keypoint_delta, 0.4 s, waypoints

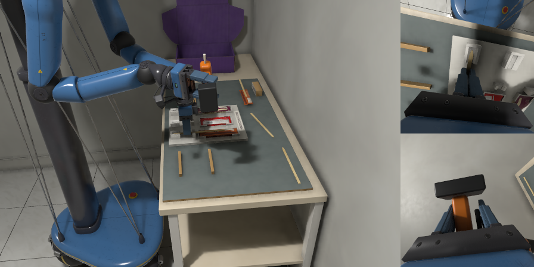R 17 434 878, 88 5 -47, 5 98 20, 51. L -83 723 1109, 0 100 0, -7 0 100, 7. Base. Camera 772, -2 55 83, 100 4 0

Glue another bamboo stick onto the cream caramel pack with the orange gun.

R500499498501504503500495501 L500500501498500520500500482 B500500500
